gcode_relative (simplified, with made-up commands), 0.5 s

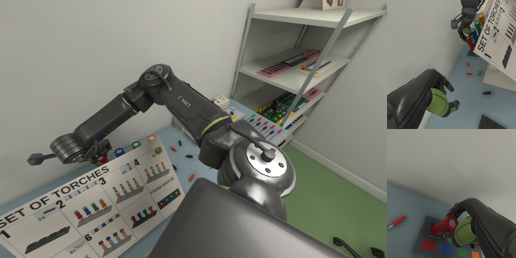R 556 -157 126, 0 0 -100, 78 -63 0, 30, tips 14 24 124, 24 69 126, 6 69 125, -10 40 58, -21 41 53. L 557 196 231, 0 0 -100, -50 87 0, 13, tips 15 -27 124, 15 -66 125, 7 -44 74, -10 -40 66, -21 -39 60. Base. Head -59 44. Camera 67 -69 619, 37 -62 -70, -86 -51 0

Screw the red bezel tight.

T1 G91 G1 X0.7 Y2.7 Z-1.1 A0.0 B-0.4 C-54.7 S16.5
T1 M100 (thumb) 0.3 -10.4 1.5
T1 M100 (index) -0.1 5.9 0.5
T1 M100 (middle) 0.6 6.0 0.6
T1 M100 (ring) 0.2 0.8 1.2
T1 M100 (little) -0.5 -0.7 1.5
T2 G91 G1 X-0.1 Y0.4 Z0.0 A0.0 B0.0 C0.0 S12.5
